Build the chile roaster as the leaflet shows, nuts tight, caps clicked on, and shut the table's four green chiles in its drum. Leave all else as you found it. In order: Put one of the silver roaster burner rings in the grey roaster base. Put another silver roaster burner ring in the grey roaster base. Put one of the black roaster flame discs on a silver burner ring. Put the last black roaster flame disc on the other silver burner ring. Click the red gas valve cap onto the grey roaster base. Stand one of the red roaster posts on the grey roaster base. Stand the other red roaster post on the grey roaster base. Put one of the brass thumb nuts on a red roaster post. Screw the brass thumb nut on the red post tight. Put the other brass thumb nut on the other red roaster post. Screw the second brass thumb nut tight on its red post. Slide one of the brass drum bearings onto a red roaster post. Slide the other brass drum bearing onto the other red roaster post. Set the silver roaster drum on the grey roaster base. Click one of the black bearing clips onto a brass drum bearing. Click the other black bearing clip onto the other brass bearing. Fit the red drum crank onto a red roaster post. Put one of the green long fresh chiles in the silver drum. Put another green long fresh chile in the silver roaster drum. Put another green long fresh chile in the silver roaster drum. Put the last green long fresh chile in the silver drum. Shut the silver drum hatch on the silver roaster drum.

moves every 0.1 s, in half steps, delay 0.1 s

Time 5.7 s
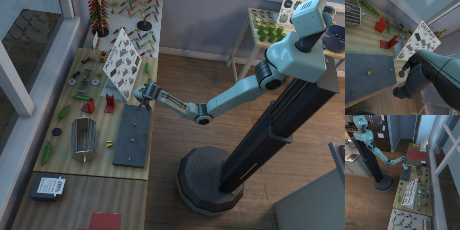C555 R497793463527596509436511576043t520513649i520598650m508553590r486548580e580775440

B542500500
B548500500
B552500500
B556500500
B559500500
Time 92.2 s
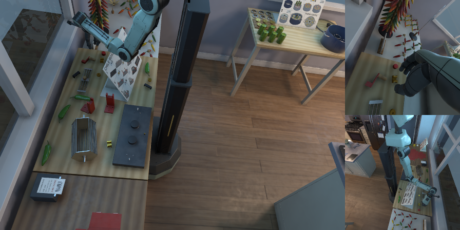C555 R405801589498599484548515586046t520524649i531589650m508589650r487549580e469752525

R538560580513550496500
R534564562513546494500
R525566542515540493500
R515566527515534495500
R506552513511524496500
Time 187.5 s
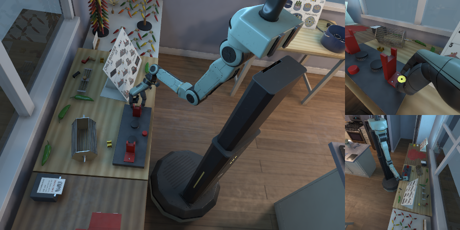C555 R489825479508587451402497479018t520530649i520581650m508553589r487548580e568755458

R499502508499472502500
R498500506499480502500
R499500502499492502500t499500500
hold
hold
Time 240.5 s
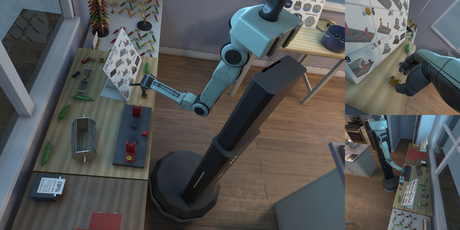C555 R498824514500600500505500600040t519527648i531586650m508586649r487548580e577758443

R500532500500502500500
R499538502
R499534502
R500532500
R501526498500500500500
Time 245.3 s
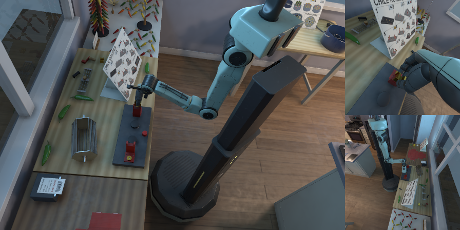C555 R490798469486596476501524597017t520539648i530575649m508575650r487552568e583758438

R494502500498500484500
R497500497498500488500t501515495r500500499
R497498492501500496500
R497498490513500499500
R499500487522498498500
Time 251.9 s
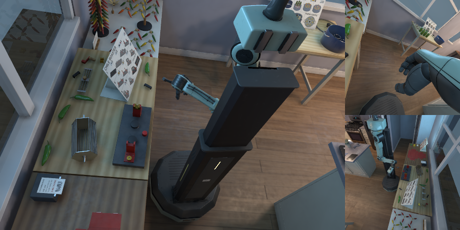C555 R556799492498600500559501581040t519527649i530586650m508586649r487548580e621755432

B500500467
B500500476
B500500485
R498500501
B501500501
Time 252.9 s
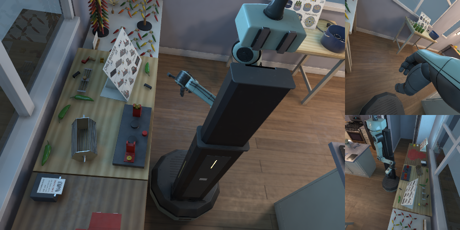C555 R562799498498600501566501575040t519527649i530586650m508586649r487548580e622755433

B517500531
B519501535
B521501539
R498500500 B524501542
B526501545
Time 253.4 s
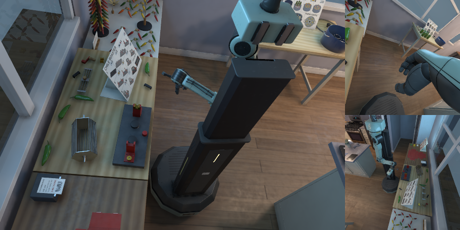C555 R553799503498600500556501583040t519527649i530586650m508586649r487548580e620755445

B528501549
R500500500 B530501553
B532502556
B533502560
B534502561
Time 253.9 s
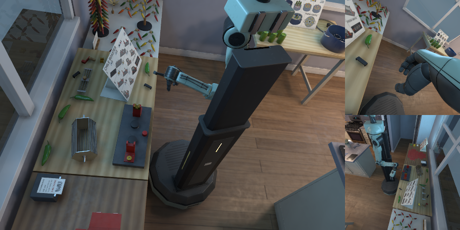C555 R537799508498600500539501592040t519527649i530586650m508586649r487548580e614755465

B536502562
B537502565
B538503567
B538503568
B539503567
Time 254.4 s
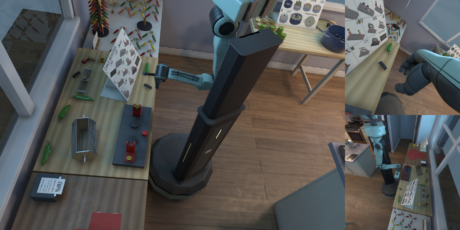C555 R516799510498600499515501599040t519527649i530586650m508586649r487548580e601755487

B540503568
B540503569
B539503569
B539503569
B539503568
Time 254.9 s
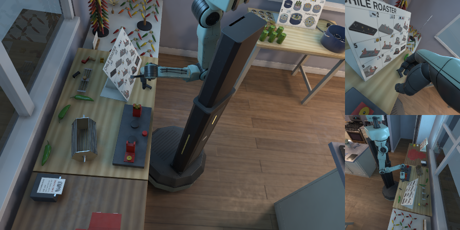C555 R493799507499600499488501599040t519527649i530586650m508586649r487548580e582755507

B538503566
B537503565
B537503563
B536503561
B534502559
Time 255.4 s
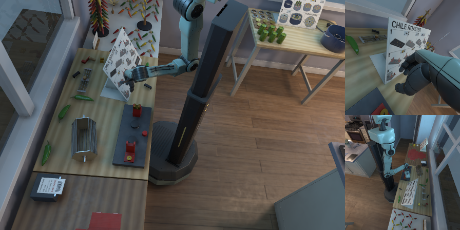C555 R473799498499600499463501593040t519527649i530586650m508586649r487548580e558755521

B532502556
B531502555
B529502552
B527502547
B525502543
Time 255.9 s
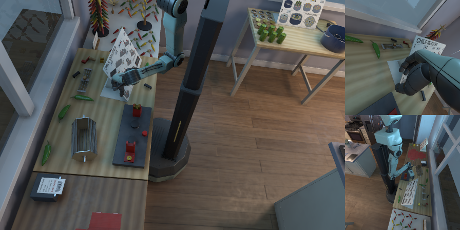C555 R458799486499600499443501582040t519527649i530586650m508586649r487548580e536755527

B523502540
B521502536
B518501531
B516501526
B513501523
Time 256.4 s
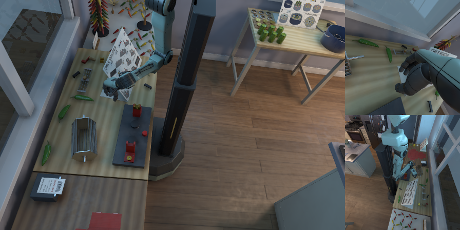C555 R450799477499600498432501573040t519527649i530586650m508586649r487548580e520755529

B511501519
B508501515
R501500502 B506501511
hold
hold
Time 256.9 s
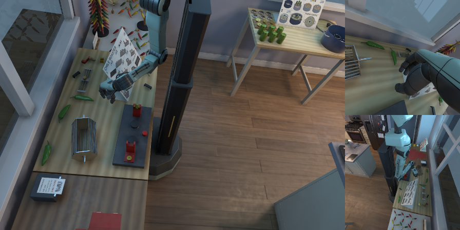C555 R446799472500600498427501568040t519527649i530586650m508586649r487548580e513755529

hold
hold
hold
hold
hold
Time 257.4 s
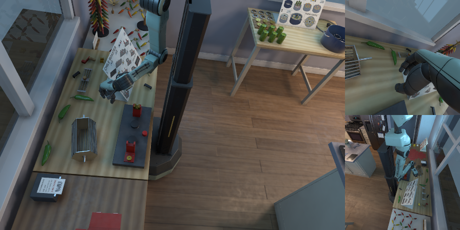C555 R446799472500600498427501568040t519527649i530586650m508586649r487548580e513755529

hold
R482500508500508500500 B500500500
R461502515500518500500
R441504526499528498500
R427506535497534499500
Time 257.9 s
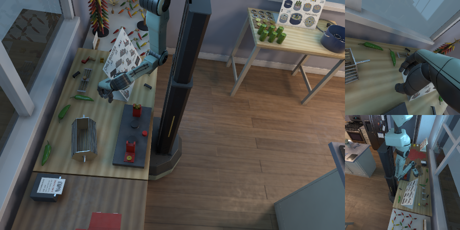C555 R442799473500600498431501572040t519527649i530586650m508586649r487548580e513756526

R422508543498536501500
R421508552498536501500
R423508560498538501500
R426508569498540501500
R428506575496542501500
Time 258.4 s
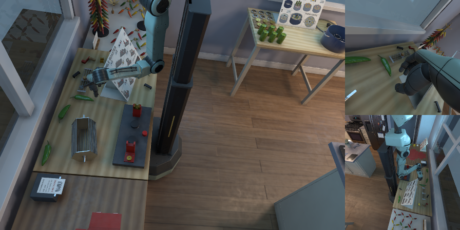C555 R423801484501600495456505589040t519527649i530586650m508586649r487548580e507758511

R434504586495544504500
R444500595493548504500
R453498603492550507500
R461494610492550509500
R467490615494550508500
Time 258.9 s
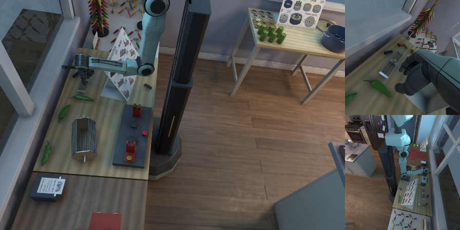C555 R406802507496599488496512599040t519527649i530586650m508586649r487548580e494758505

R471486620494550508500
R474484623496546508500
R474484623497540505500
R474484623499536503500
R475484625501532502500
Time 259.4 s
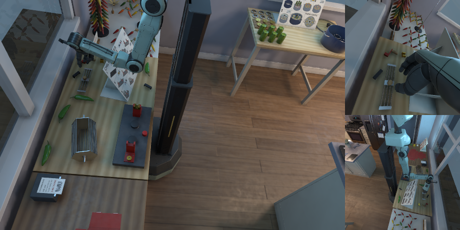C555 R396799542483597485541521589040t519527649i530586650m508586649r487548580e480756509

R477488624500530500500
R481494625500530494500
R492504621502530489500
R514522605504532482500
R537540585503534478500
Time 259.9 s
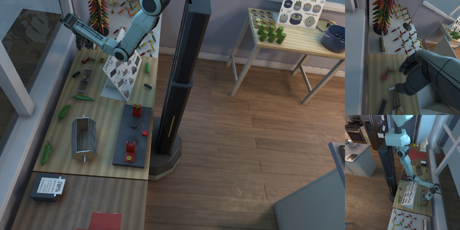C555 R391797576483598489565520573040t519527649i530586650m508586649r487548580e462749523

R557558555504538475500
R573572528504542473500
R577578510503548478500
R569576498506554487500
R549558494509552495500
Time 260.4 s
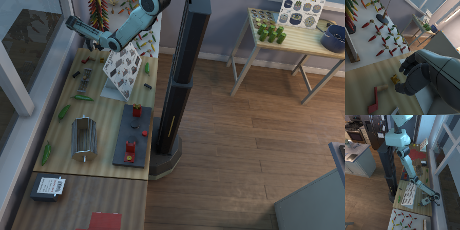C555 R408814590501600493591502542040t519527649i530586650m508586649r487548580e454743534

R528538495509542501500
R511518496508528504500
R503508497505516503500
R500502500503508501500
hold
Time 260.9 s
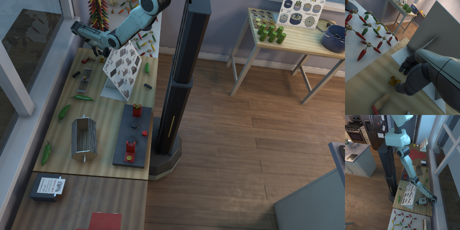C555 R415824589500600500600500509040t519527649i530586650m508586649r487548580e453741537

R500500500
hold
hold
hold
hold
R500516500498502501500
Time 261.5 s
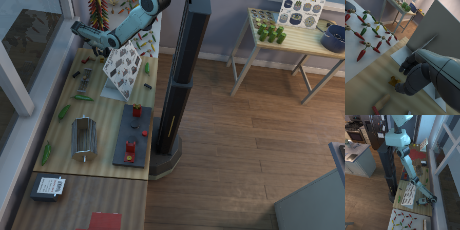C555 R415824589500600500600500508040t519527649i530586650m508586649r487548580e453741537

R500532500
R500536500
R500534500
R500530500
R500526500
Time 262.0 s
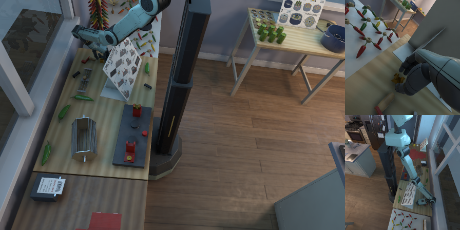C555 R415832589500600499600500507040t519527649i530586650m508586649r487548580e450738540

R500514500
hold
R500500500
hold
Rt500503499m500499500
Rt500506499i500496500m500495500
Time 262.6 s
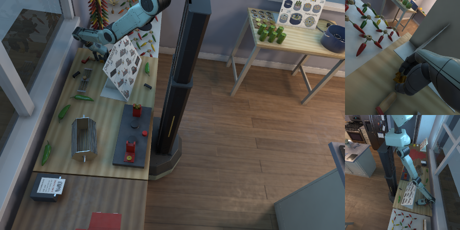C555 R415835589500600499600500507040t519527649i530586650m508586649r487548580e447736541

Rt500509500i500493501m500492501
Rt500509500i500490500m500490500
Rt500502500i500499500m500499500
Rt501510497i500495498m500495498r500500498
Rt502518494i499492497m500491496r500500496
